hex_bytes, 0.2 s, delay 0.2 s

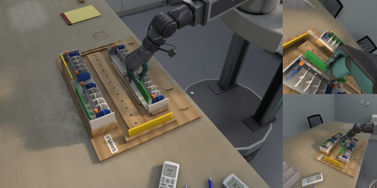R -22 655 698, -1 100 5, -89 1 -46, 1, tips 15 38 122, 24 54 121, 6 54 123, -8 26 69, -16 30 60. Base. Camera 774, -1 73 69, 100 1 0

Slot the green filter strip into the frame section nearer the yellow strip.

80380281D81B8037F0FFF800800800800800800800800800800800800800800800800800800
